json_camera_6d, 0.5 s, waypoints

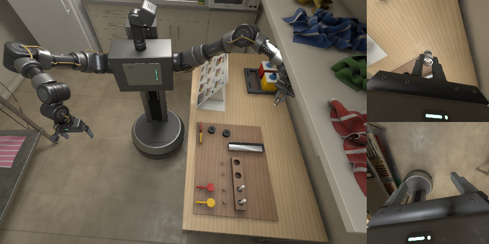R -519 70 891, -2 54 84, -100 4 -5, 110. L 522 -125 976, -2 55 83, 67 63 -40, 22. Base. Camera 949, 2 -55 -84
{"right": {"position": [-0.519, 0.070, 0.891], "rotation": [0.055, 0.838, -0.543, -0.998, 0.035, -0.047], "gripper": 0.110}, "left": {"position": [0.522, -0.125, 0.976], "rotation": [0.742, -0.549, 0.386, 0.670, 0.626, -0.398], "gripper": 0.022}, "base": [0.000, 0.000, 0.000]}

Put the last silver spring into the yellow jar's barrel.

{"right": {"position": [-0.519, 0.070, 0.891], "rotation": [0.055, 0.838, -0.544, -0.998, 0.035, -0.047], "gripper": 0.110}, "left": {"position": [0.590, -0.286, 1.071], "rotation": [0.741, -0.552, 0.382, 0.671, 0.627, -0.396], "gripper": 0.012}, "base": [0.000, 0.000, 0.000]}
